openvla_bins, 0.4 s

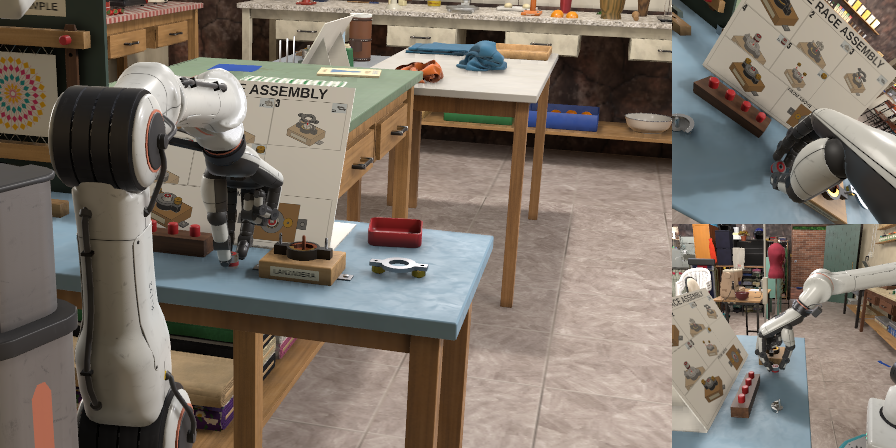R -170 40 1597, -2 96 28, 25 -26 93, 18, tips 22 45 177, 34 83 179, 9 84 178, -14 61 80, -31 59 72. Base. Camera 1334, 3 -96 -29

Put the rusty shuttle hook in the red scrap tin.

129 90 117 128 128 128 68 128 123 128 127 137 128 128 136 128 128 126 133 128 126 134 128 128 128
